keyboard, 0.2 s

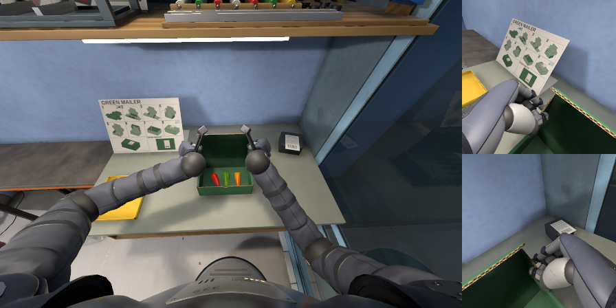R 86 493 456, -38 71 59, 84 -1 55, 0, tips 20 41 124, 24 58 128, 4 51 125, -12 46 120, -27 48 108. L -138 492 446, 31 71 63, 89 1 -45, 0, tips 20 -42 123, 22 -60 127, 3 -53 125, -12 -53 120, -28 -50 109. Base. Head 0 50. Camera 704, 0 77 64, 100 0 0

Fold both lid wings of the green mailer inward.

R> a4 w1 thumb 5 2 -1 index 0 -1 0 middle 1 -3 -2 L> d3 w1 thumb 4 -2 -2
